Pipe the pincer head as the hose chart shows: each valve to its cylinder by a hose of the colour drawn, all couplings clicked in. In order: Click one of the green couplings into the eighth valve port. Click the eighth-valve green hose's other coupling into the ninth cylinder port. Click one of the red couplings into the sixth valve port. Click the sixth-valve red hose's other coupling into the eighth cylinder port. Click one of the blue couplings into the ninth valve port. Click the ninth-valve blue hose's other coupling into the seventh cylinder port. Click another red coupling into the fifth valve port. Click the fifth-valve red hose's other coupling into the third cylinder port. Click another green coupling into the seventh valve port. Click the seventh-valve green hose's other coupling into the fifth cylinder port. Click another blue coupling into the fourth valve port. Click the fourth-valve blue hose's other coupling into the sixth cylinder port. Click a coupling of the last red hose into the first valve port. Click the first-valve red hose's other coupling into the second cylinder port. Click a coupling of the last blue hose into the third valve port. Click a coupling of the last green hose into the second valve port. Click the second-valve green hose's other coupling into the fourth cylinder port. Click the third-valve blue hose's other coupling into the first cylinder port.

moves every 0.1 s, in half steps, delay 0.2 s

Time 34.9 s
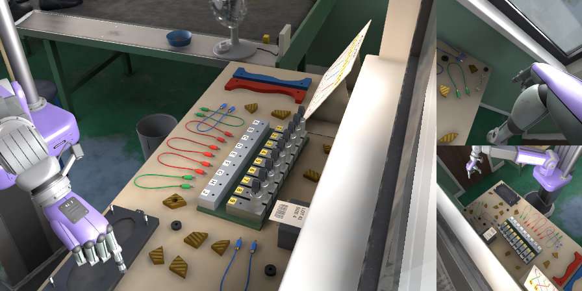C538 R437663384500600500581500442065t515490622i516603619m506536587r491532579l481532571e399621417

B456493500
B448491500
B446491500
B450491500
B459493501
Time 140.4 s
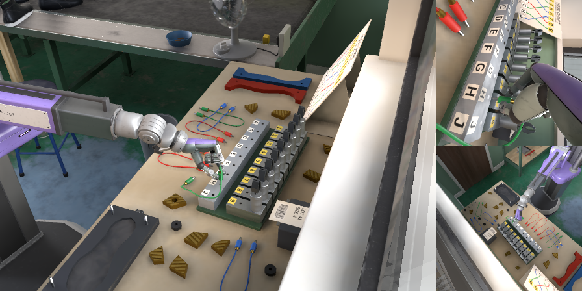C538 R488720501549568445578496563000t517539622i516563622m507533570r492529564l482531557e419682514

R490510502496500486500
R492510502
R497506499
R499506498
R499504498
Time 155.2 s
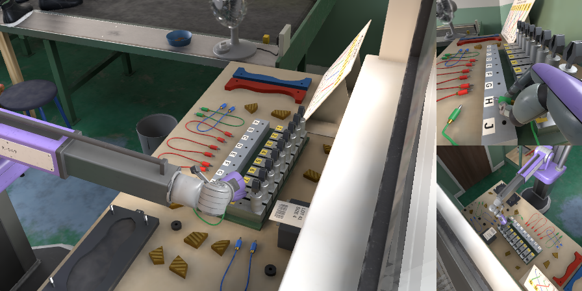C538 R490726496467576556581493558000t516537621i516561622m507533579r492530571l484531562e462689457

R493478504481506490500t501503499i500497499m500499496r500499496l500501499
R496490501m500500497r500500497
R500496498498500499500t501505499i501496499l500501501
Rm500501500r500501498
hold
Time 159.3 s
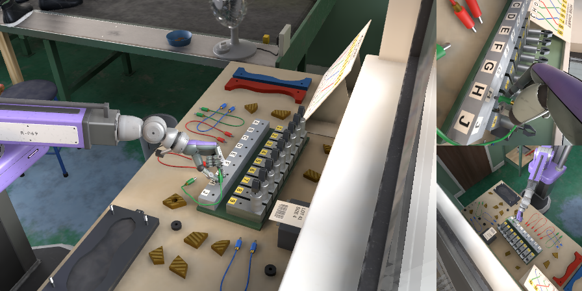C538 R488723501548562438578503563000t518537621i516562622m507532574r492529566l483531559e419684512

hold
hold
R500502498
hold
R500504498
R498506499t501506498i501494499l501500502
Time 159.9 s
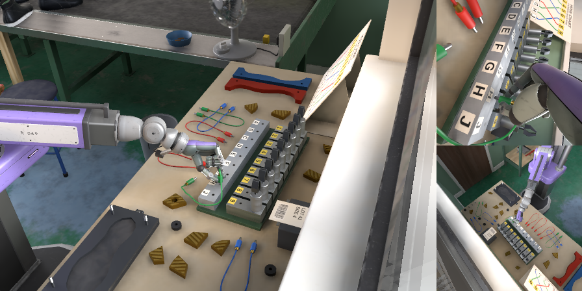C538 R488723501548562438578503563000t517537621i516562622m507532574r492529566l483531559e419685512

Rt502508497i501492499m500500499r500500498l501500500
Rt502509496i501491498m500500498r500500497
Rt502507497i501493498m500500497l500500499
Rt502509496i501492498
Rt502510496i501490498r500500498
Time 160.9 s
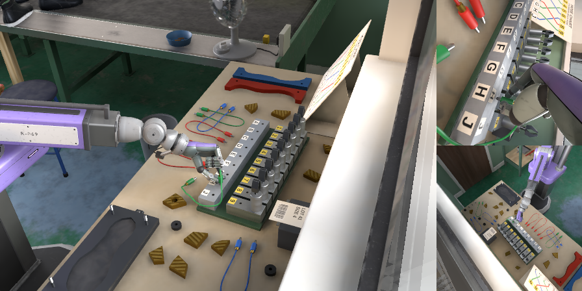C538 R488724501548562438578503563000t518539620i516561622m507532571r492529564l483531557e419686512

R497508497
hold
hold
hold
hold
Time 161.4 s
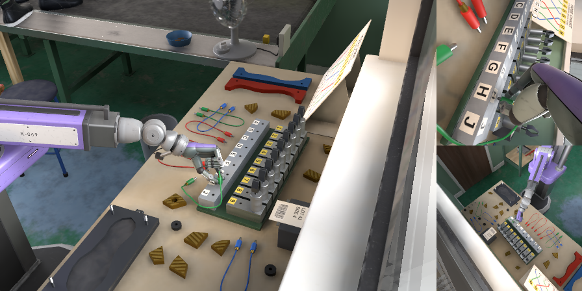C538 R488725501548562438578503563000t519539621i516560622m507532570r492529564l483531557e419686512

R498500499
R498500500t502513495i502488497
R498498500t501505498i501496499
R498498499502500501500t499500500i500501500r500500501
R500496498505500505500t500499500r500500501
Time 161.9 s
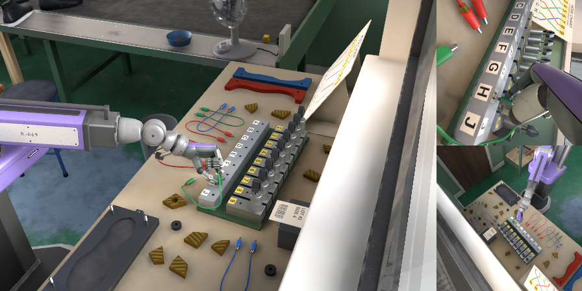C538 R488725501548562438578503563000t519538621i516561622m507532570r492529564l483531557e419686512

R499494496510502508500i500501500r500500499
R501488494519502512500t500499500r500500499
R503482493526502516500t500497499i500502500
R503480493531502519500i499503500
R503478493532502521500t500498500
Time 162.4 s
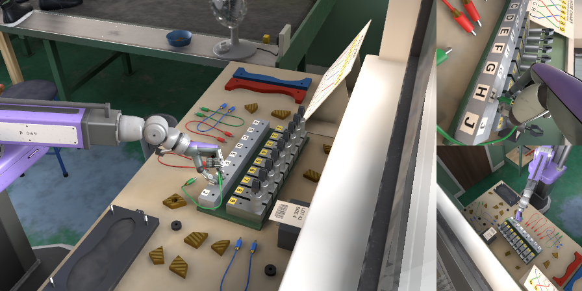C538 R488724501541573445578502562000t519536621i516563622m507533570r493529565l483531557e422681509

R503480493529502520500t499498501i500501500m500500503r499500503l500500504
R503482493527502518500t496498502i500498500m499504517r499502513l499502514
R501488496522502513500t496499501
R499492496514502509500t498505499i501493499m500503510r499502507l500501508
Rt499502500i500501500m500501504r499501502l500501503
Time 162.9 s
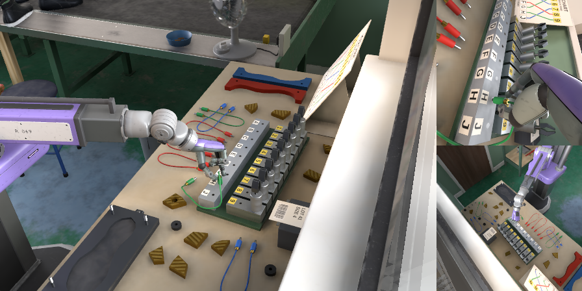C538 R488720501527590465579500561002t515532622i516563622m506536585r492531577l482532569e429673500

Ri500499500
hold
Rt500502500i501495499
Rt500504500
Rt500505500
Rt500504500i499502500
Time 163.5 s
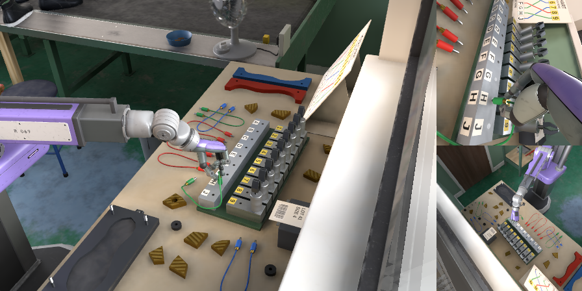C538 R488720501526591466579500561000t515537622i517559622m506536587r491531578l481532570e430672499

Rt500502499i499500500
Rt501508496i501492498m500499497r500499497l501500498
Rt502514493i503485496m500498496r501499496l502499496
Rt502516493i503484495m500498496
Rt502517493i503484494m500498496r500499496l502500496
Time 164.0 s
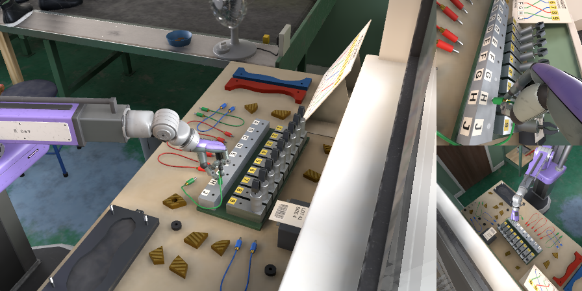C538 R488720500526591466579500561000t515539621i517558621m506535585r491531576l482532568e430672499

Rt502518493i502483494m500498496r500499496l502500496
Rt501513496i501489497m501498496r500499496
Rt500508498i499494498m501498496r500499496l501499496
Rt501510497i500493498m501499496r500499496l500499496
Rm500499496r500499496
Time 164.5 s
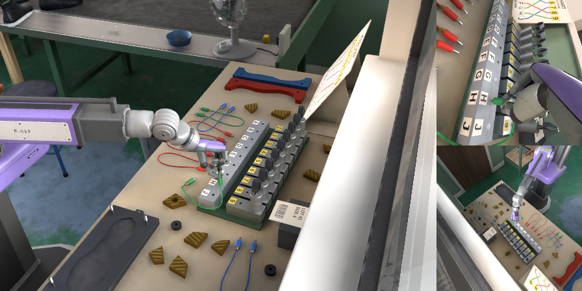C538 R488720501526591466579500561000t515539622i517555621m507534582r492529571l484531561e430672499

R500500500m500499496r500499496l500500498
R502504501m500499496r500500496
R502508501m500499496
R500512500t502513495i502491497m500499496r500500497l501500499
R497516497t503515495i502490497m500499496r500500497
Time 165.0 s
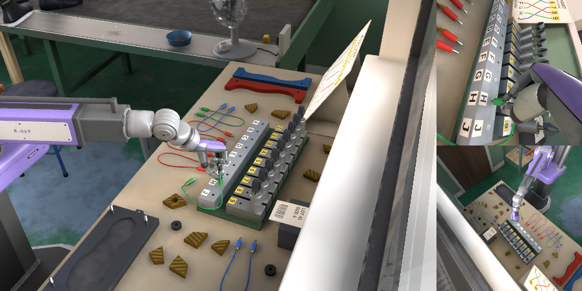C538 R488720501526591466579500561000t514539622i517555621m507534578r492528566l483531558e430672500

R497520497t503516494i502488496m500499496
R499524496t504517494i502485495m501499496
R499526494t505519492i503484494m501499496
R501526494t506521492i503484494m501499496r499501498
R501526494i502484493m500499496
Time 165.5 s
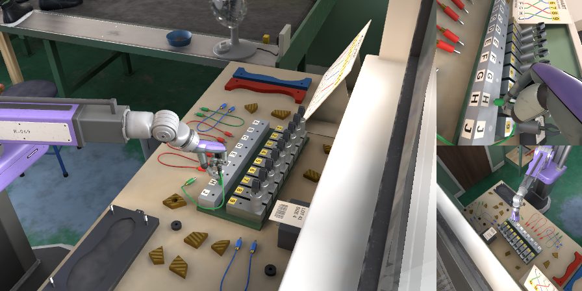C538 R488722501526590466579499561000t512540622i520554621m507533574r492528565l483531557e430674500

R501520494t505521491i499484493
hold
hold
hold
R506508492
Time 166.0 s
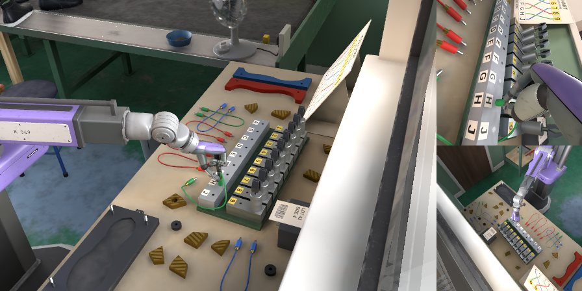C538 R488723502526591467579499561000t510541622i517555621m507533571r492529565l483531557e430675500

R507502494r500500498l500500501
R507500494t506513495i502490497m500500502r500500502l500500502
Rt505499499i500503501m500499507r500499506l500501508
R503498493t504489500i498513503m500503513r499501509l500500510
R499494496t504488500i497515503l499501511
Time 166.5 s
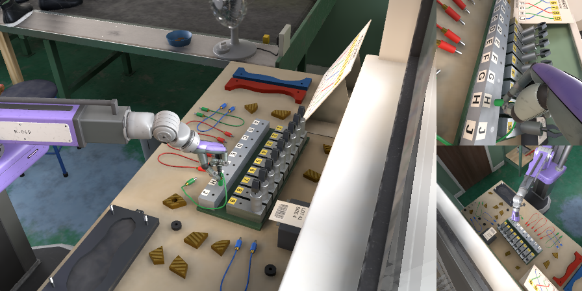C538 R488722502526591467579500561000t513539622i518554621m507532574r492528569l483531561e430674500

R489480505500504500500t502488500i497515502m500503508r500501504
R475468514504508499500t500495500i499506501m499502504r500501503l500502505
R467468516508520498500i500501500r500501503l501501502
R466478512514534497500i500498500l501501502
R463488511518546498500t500501500m500500501r500501501
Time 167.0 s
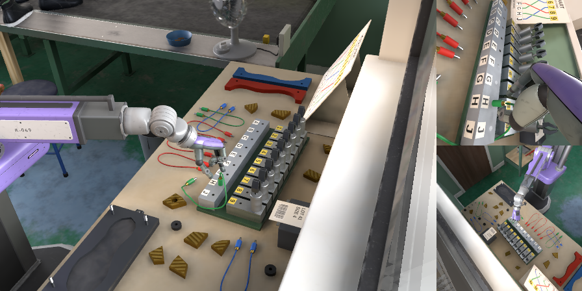C538 R485717503524591467583498555011t515527622i515569623m506536586r492530577l482532570e426670503

R461494511520552497500
R461498509522554497500
R461502507522556497500
R461506507522556497500
R461510507522556497500
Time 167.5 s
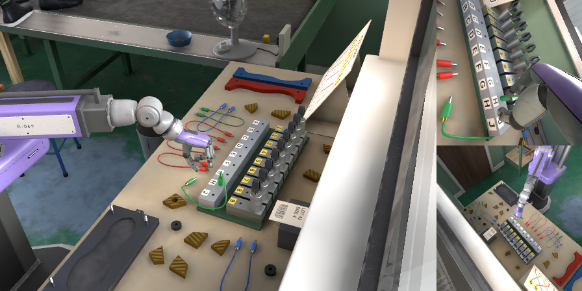C538 R475716506513596476599490514009t515528622i515567623m506536587r492531578l482532571e416670510

R463512507522556497500
R464514504522556499500
R468516505520556499500
R474518504520554497500
R477518505520554497500
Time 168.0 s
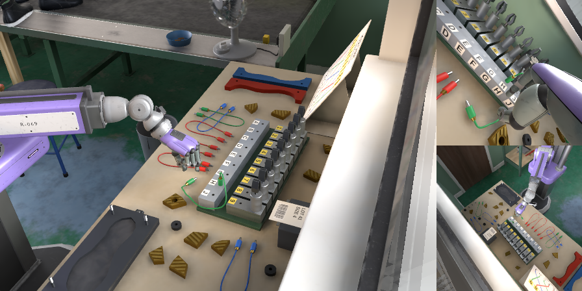C538 R466720508507599490593490464009t515528622i515567623m506536587r492531578l482532571e410672517

R476520503520550497500
R476520503518544498500
R478522503516540498500
R487522505512532499500
R493524506508522500500
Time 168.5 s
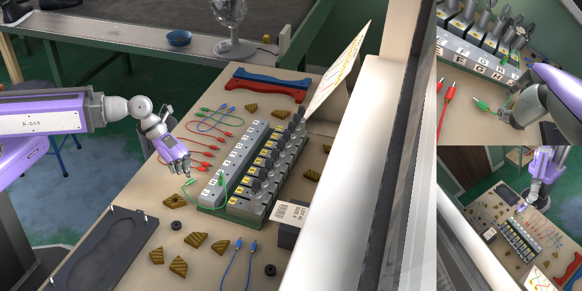C538 R460725510508600503570497429009t515528622i515567623m506536587r492531578l482532571e409675522

R497516505504512501500
hold
hold
hold
R505512503495498495500
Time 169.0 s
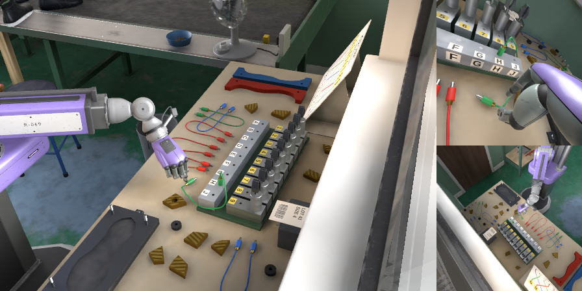C538 R460729511508599506562500422009t515528622i515567623m506536587r492531578l482532571e411677524

R511526510489496490500
R518534516
R521532518t499501500i500497500
R518528514t500502500
R510522508t500506498i501492499m500499498r500499498l501500499
R505516503t500502500i500499500m501500500r499500500l500501500
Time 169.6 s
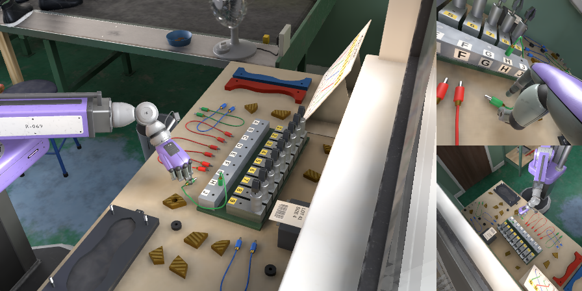C538 R464736515512599502563493423008t515528622i515566623m506536587r492531578l482532571e413685528

R500514500t500504499i500496499m500500499r500500499l500500499
R498508499t500498501i500499500m500501501r500501500l500500501
Rt500501501i501497499
Ri499506501
Rt499496501i499503500
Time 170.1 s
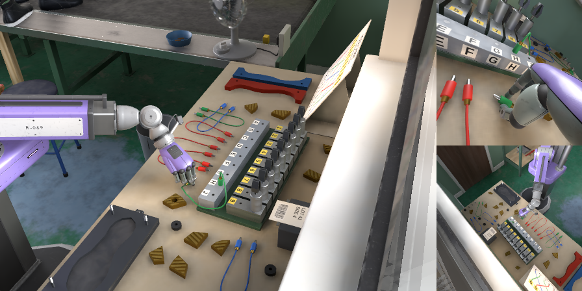C538 R465739516512599502563494423000t516534620i516561622m506536586r492532578l481532570e414687529

Rt500501500i500497500m500499499r500499499l501500499
Rt500505498i501489498m500498496r500499496l502499497
Rt501509497i502486497l502499496
Rm500498496r500499496l502499496
Rt501513497i502488497m500498496r500499496l502499496
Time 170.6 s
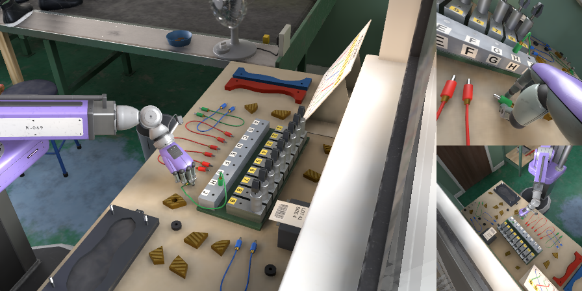C538 R465739516512599502563494423000t516534620i516560622m506535584r492531576l482531569e414687529

R501504498498496500500m500498496r500499496l502499496
R502494500498476500500m500499496r500499496l501499496
R501486504500456502500m501499496r500499496l501500496
R499482504500444502500t502514495m501499496r500499496
R497484507502440501500m500499496r500499496l501500498
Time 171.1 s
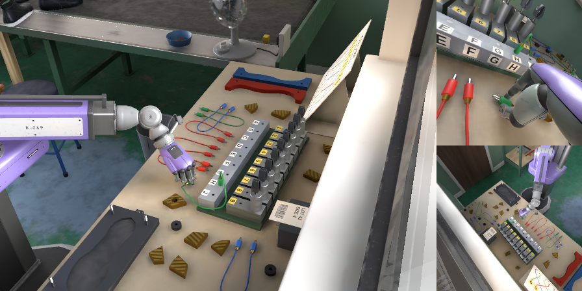C538 R465738516511599502571494430000t515534621i517558621m506533578r492530571l483530562e412686526

R496490507502436501500m500499496r500499496l500500498
R494492508503434503500
R492494508503432503500m500500497r500500496l500501499
R490496509503432503500
R488500509502434501500
